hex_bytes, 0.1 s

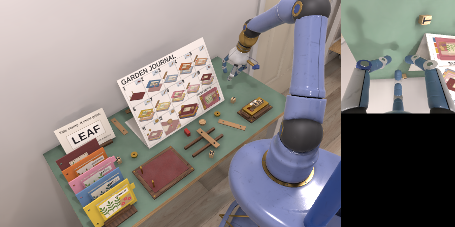R 210 827 1024, -26 96 10, -94 -23 -26, 35, tips 0 -26 147, 22 13 147, -22 13 147. Base. Camera 908, -6 72 69, 100 8 0

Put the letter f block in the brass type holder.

7518498317B27E29ECC08800800800800800800800800800800800800
